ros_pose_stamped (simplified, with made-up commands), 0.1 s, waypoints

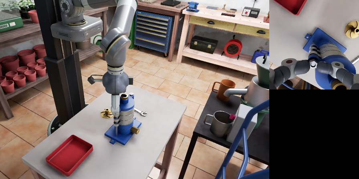R 583 -417 184, 0 0 -100, -46 89 0, 11, tips 0 -20 157, 30 120 160, 0 15 159, -30 117 163. Camera 890 -948 713, -32 75 -58, 90 42 5
pose: {position: {x: 0.5833, y: -0.4170, z: 0.1840}, orientation: {x: -0.237, y: 0.972, z: 0.000, w: 0.001}}
gripper: {position: 0.0115}
thumb: {thumb_x: 0.0000, thumb_y: -0.0198, thumb_z: 0.1570}
index: {index_x: 0.0303, index_y: 0.1202, index_z: 0.1604}
middle: {middle_x: 0.0000, middle_y: 0.0150, middle_z: 0.1588}
ring: {ring_x: -0.0303, ring_y: 0.1174, ring_z: 0.1633}

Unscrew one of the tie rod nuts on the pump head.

pose: {position: {x: 0.5834, y: -0.4165, z: 0.1839}, orientation: {x: -0.283, y: 0.959, z: 0.001, w: 0.000}}
gripper: {position: 0.0000}
thumb: {thumb_x: 0.0000, thumb_y: -0.0172, thumb_z: 0.1562}
index: {index_x: 0.0303, index_y: 0.1166, index_z: 0.1634}
middle: {middle_x: 0.0000, middle_y: 0.0130, middle_z: 0.1579}
ring: {ring_x: -0.0303, ring_y: 0.1205, ring_z: 0.1611}
